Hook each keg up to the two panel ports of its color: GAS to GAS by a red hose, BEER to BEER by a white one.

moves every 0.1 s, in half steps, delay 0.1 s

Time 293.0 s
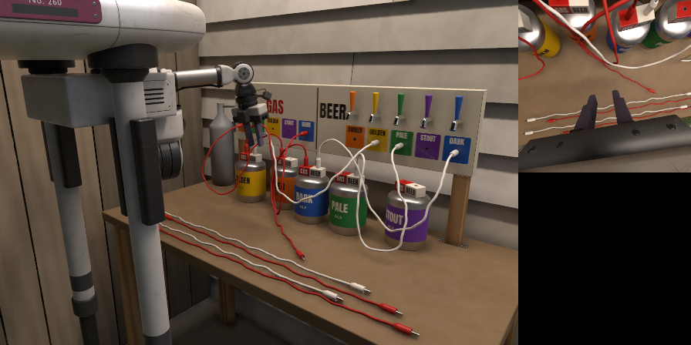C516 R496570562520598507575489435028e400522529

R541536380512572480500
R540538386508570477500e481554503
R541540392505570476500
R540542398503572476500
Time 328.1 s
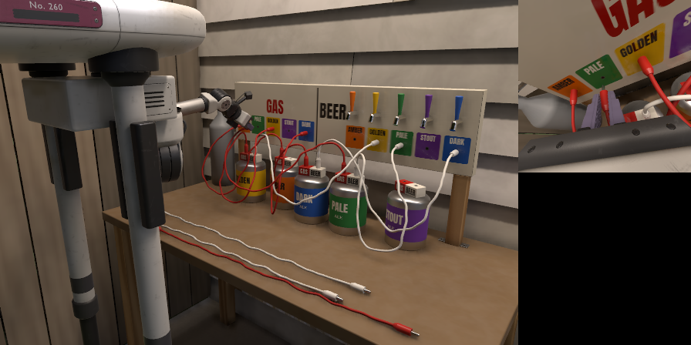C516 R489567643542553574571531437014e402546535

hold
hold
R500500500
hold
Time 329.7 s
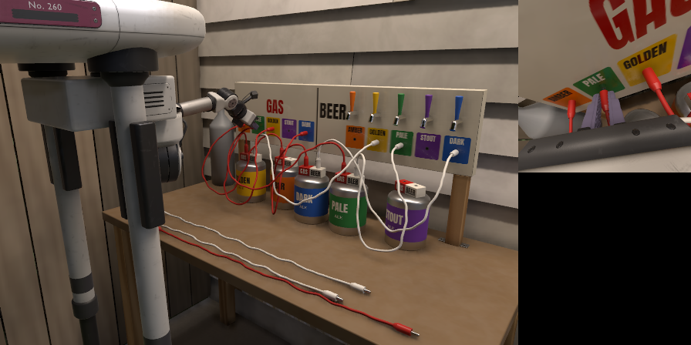C516 R493567647541554573571531437014e409546539

hold
R510500512502500498500
R517500519505500497500
R522500525
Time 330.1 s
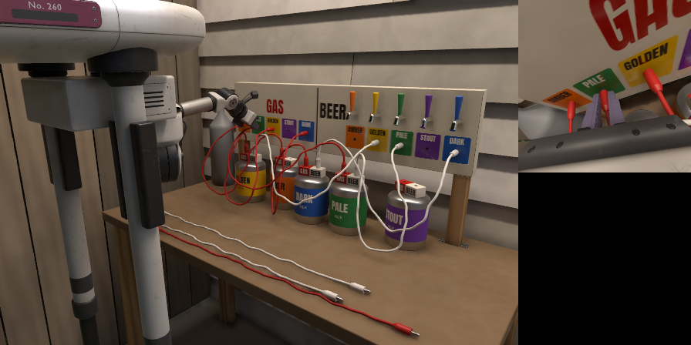C516 R494567648542554573571531437014e410546539

R525502529507502495500
R525502529
R520500524
R513500515504500499500
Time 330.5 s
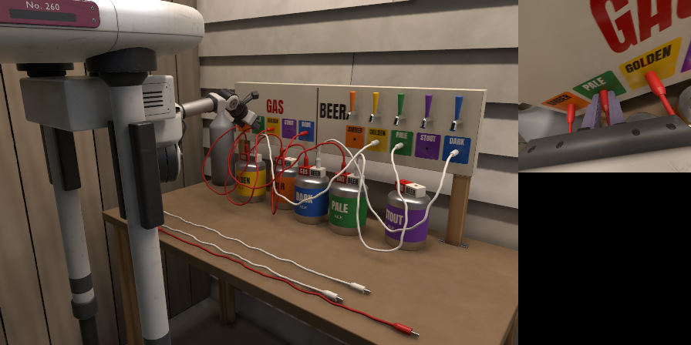C516 R495567649543553573571531436014e411547540

R507498507502500498500
R502498500502498500500
R499498496
R499498496500500500500
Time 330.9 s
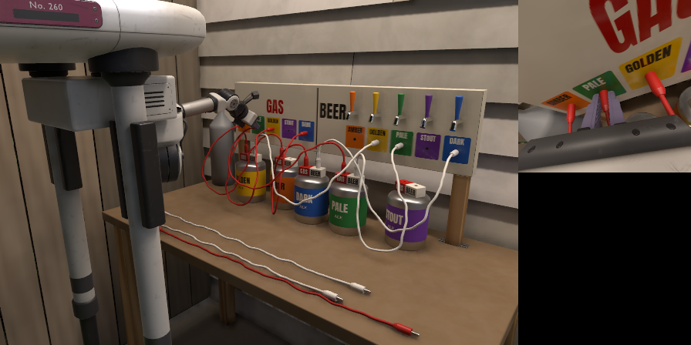C516 R495567649542553574571531437014e411547539

R499498496
hold
hold
R499498496500500500514
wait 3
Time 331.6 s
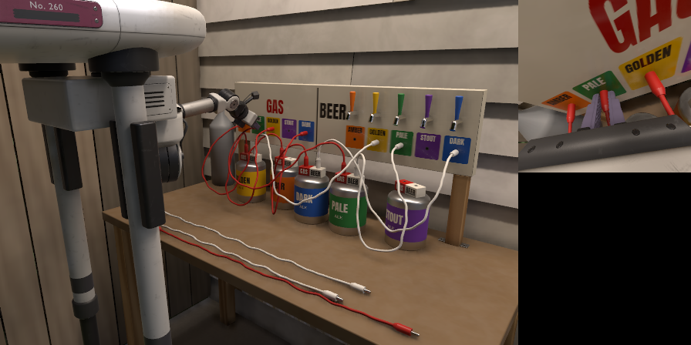C516 R495567649542553574571531437014e411547539

hold
hold
R494492489
R483476470
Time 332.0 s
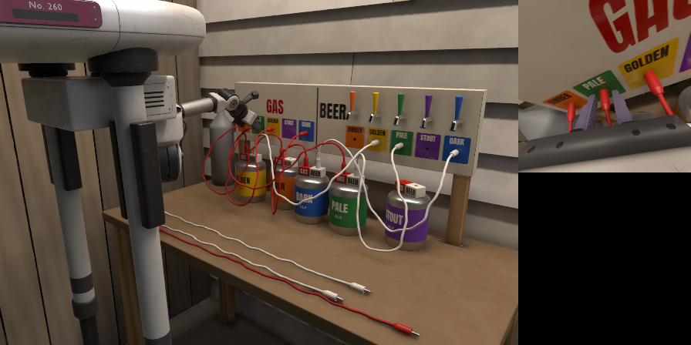C516 R494567648542553574571531437028e410547539

R462464446498490498500
R435464424495474495500
R413478412493456493500
R399496409494440489500
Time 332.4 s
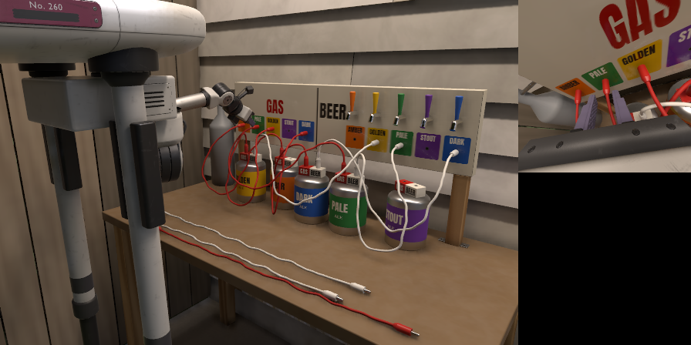C516 R486561638536553576577529443028e399543534

R393506410494430487500
R389510409495426485500
R387512407497426485500
R386510407499426485500
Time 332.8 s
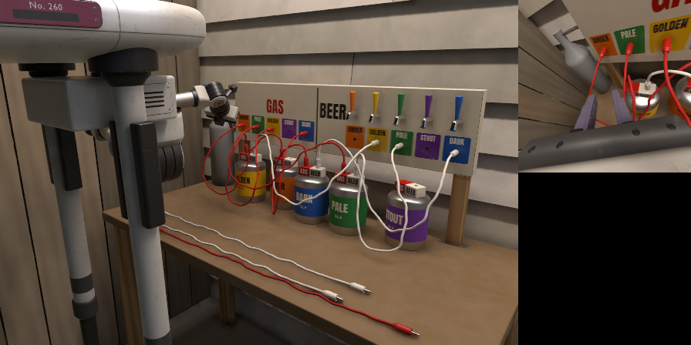C516 R465561619504555584597519483028e386540524

R395532419500432488500e474500477
R413574445501446494500
R425608465501456496500
R428620470501458494500e491530494
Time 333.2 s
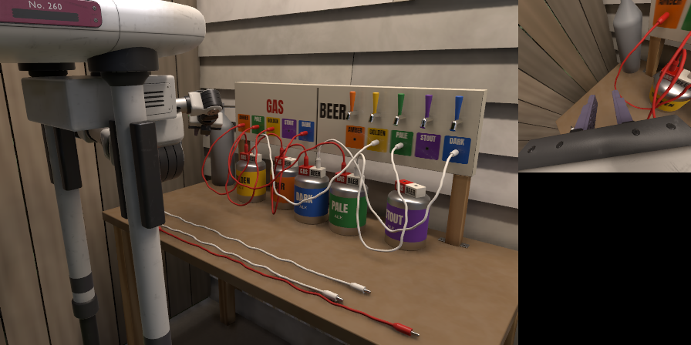C516 R443568603471555578595511529028e380541519

R430618470503458494500e495496495
R429614468503460494500e502474498
R430614470503460494500e507480505
R430614470505460495500e508502510
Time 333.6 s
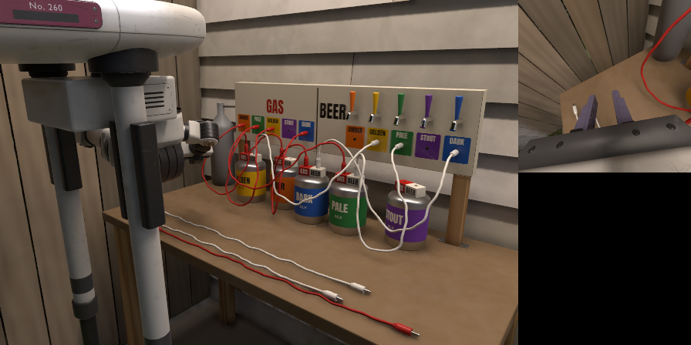C516 R429593596451556567583506555028e378543518

R437606476505464495500e513510515
R445598479503472496500e510524512
R455584489503480496500
R469572500500490498500
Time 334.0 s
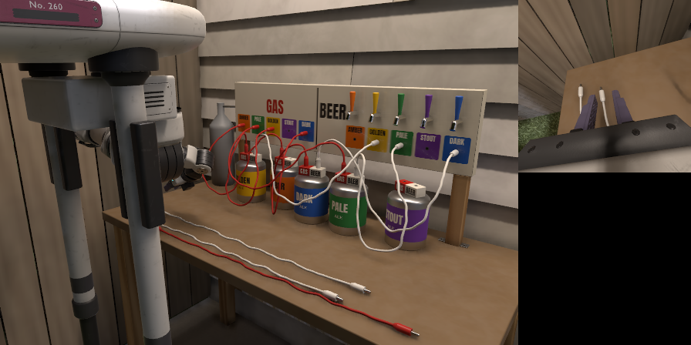C516 R415616591438555555567501575028e380545520

R478556506500496500500
R486542508500498500500
R493526507
R497510504
